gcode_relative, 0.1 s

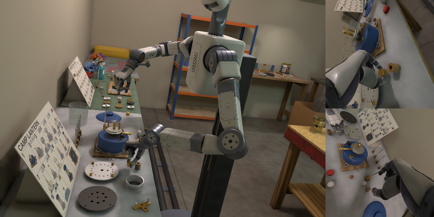R 443 -217 1063, 0 0 -100, 71 70 0, 27, tips 15 18 124, 15 77 126, 6 44 74, -10 40 66, -22 39 60. L 393 188 856, 33 11 -94, -32 95 0, 11, tips 15 -28 124, 15 -63 125, 7 -44 70, -10 -40 62, -21 -40 56. Base. Camera 513 1325 1538, -19 -92 -33, -98 14 15

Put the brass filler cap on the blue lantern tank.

T1 G91 G1 X0.0 Y0.0 Z0.0 A0.0 B0.0 C0.0 S27.6
T2 G91 G1 X-7.9 Y-19.5 Z15.8 A0.1 B-0.1 C3.4 S0.0
T2 M100 (middle) 0.0 -0.1 -1.7
T2 M100 (ring) 0.1 0.2 -2.4
